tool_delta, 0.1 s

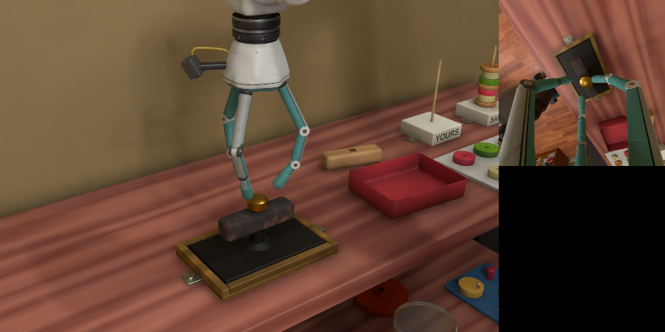R 8 398 740, 0 100 -1, 38 0 93, 46, tips 0 -29 199, 26 15 200, -26 15 200. Camera 526, 0 45 89, 100 0 0

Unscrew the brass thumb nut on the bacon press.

R501506517499500516501t500500500i500499499m500499499
